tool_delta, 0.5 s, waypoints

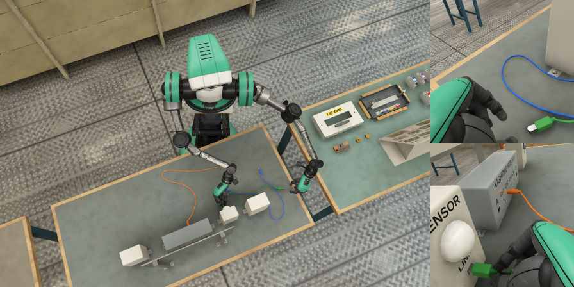R 29 1904 373, 22 71 -67, -94 -3 -35, 0, tips 15 38 125, 17 53 126, 6 44 68, -10 40 60, -21 40 55. L 432 1903 470, -46 89 4, 9 0 100, 12, tips 16 -28 125, 15 -67 126, 6 -43 74, -10 -40 66, -21 -39 59. Base. Camera 1948, -1 93 37, 100 1 0

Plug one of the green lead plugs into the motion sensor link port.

R502499505500499499500t502518493i503480491m500500495r500501497l500501497 L501501500500500501499t500499500i500501500m500500500r500500500l500500500 B500500500
